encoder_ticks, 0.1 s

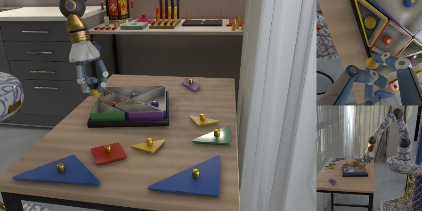R joints -53 27 -31 124 9 26 52, 434 139 77, 17 -11 -98, 82 -54 20, 27, tips 0 26 109, 17 9 146, -17 10 146. Torso joints 486. Base. Camera 830 -704 409, -20 90 -40, 98 20 -3
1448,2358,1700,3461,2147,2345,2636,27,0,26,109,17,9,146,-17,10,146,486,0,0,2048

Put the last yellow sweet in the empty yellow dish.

1446,2404,1674,3388,2174,2401,2711,13,0,26,109,9,8,143,-9,9,143,486,0,0,2048
